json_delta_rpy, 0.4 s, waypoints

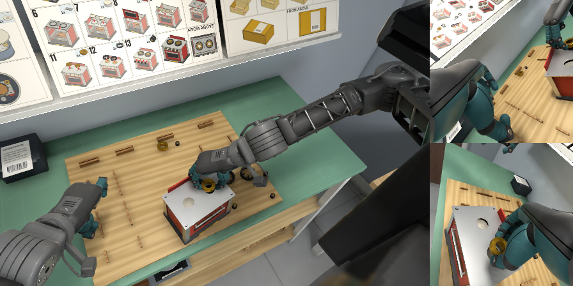R 395 -10 154, 1 2 -100, 65 76 2, 31, tips 15 22 125, 24 68 126, 6 69 125, -10 41 60. L 436 247 212, 20 -17 -96, -74 62 -26, 32, tips 15 -14 108, 15 -79 109, 6 -43 74, -10 -40 66. Base. Camera 113 222 798, 48 -39 -79, -55 -83 9

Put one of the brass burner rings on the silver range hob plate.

{"right": {"position": {"x": -1.6, "y": -4.2, "z": -9.8}, "grip": 0.18, "thumb": {"thumb_x": 0.4, "thumb_y": 5.1, "thumb_z": -1.1}, "index": {"index_x": -0.3, "index_y": -2.4, "index_z": -0.4}, "middle": {"middle_x": 0.0, "middle_y": -1.9, "middle_z": -0.1}, "ring": {"ring_x": 0.0, "ring_y": -0.5, "ring_z": 0.4}}, "left": {"grip": 0.34, "thumb": {"thumb_x": 0.1, "thumb_y": 0.5, "thumb_z": 0.4}, "index": {"index_x": -0.3, "index_y": -0.1, "index_z": 0.0}, "middle": {"middle_x": 0.0, "middle_y": -0.1, "middle_z": -0.6}, "ring": {"ring_x": 0.0, "ring_y": 0.2, "ring_z": -0.2}}, "base": {"forward": -0.7, "left": 0.1, "turn_left": 0.0}}
